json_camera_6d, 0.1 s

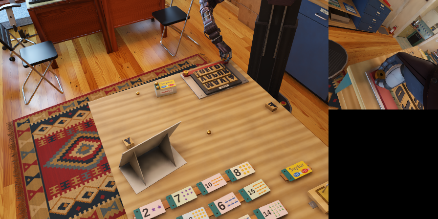R 359 -301 1663, 7 72 70, 79 38 -47, 21, tips 13 21 104, 20 54 105, 6 54 105, -9 36 47, -18 35 43. Base. Camera 1005, -7 -72 -70
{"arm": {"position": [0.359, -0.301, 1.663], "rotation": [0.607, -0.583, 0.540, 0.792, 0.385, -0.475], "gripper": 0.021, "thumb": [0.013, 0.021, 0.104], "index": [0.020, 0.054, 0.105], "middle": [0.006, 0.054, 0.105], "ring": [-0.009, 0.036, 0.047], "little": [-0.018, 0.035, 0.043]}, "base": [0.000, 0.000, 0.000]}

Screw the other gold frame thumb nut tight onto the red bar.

{"arm": {"position": [0.358, -0.300, 1.663], "rotation": [0.607, -0.584, 0.539, 0.792, 0.386, -0.474], "gripper": 0.007, "thumb": [0.013, 0.023, 0.104], "index": [0.020, 0.054, 0.105], "middle": [0.006, 0.054, 0.105], "ring": [-0.009, 0.036, 0.047], "little": [-0.018, 0.035, 0.043]}, "base": [0.000, 0.000, 0.000]}
